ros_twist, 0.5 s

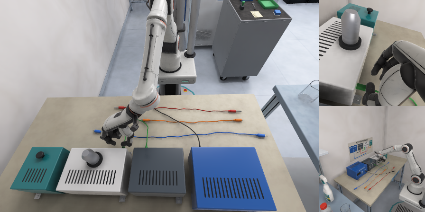R 708 -236 915, 36 -5 -93, -12 -99 1, 9, tips 24 45 155, 25 89 156, 9 61 100, -14 57 87, -31 56 79. Base. Camera 955 -3 1564, -58 -7 -81, -3 100 -6

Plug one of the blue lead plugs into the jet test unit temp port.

twist: {linear: {x: -0.055, y: -0.086, z: 0.013}, angular: {x: 0.00, y: 0.00, z: -0.71}}
gripper: {position: 0.008}
thumb: {thumb_x: 0.000, thumb_y: 0.000, thumb_z: 0.000}
index: {index_x: 0.001, index_y: -0.002, index_z: 0.000}
middle: {middle_x: 0.000, middle_y: 0.000, middle_z: 0.005}
ring: {ring_x: 0.000, ring_y: 0.001, ring_z: 0.007}
little: {little_x: 0.000, little_y: -0.001, little_z: 0.006}
cmd_vel: {linear: {x: 0.000, y: 0.000}, angular: {z: 0.000}}
